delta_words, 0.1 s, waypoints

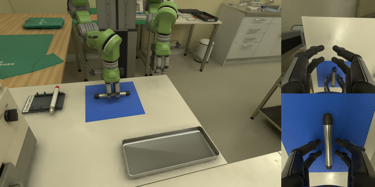R -99 496 602, 0 100 0, -25 0 97, 38, tips 18 -27 147, 18 27 147, -18 27 147, -18 -27 147. L 114 408 702, 0 100 0, 25 0 -97, 21, tips 18 19 147, 18 -18 146, -18 -18 146, -18 18 146. Base. Camera 516, 4 63 78, 100 -7 0

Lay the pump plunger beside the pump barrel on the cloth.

R left 1 up 24 open 1t500500500i500500500m500500500r500500500 L left 1 up 1 tipaway 0 open 1t500500500i500500500m500500500r500500500 B500500500
